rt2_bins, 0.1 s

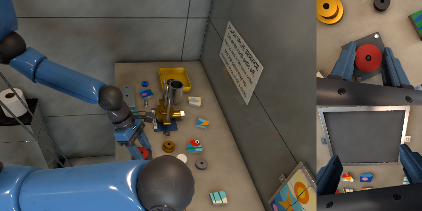R 327 -324 198, 0 0 -100, 0 100 0, 94. L 387 5 30, 38 -33 -87, -66 -75 0, 43. Base. Camera 253 -473 722, 25 68 -69, 96 -29 6

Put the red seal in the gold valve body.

0 128 128 128 128 128 128 0 128 128 128 128 128 128 168 128 128 128
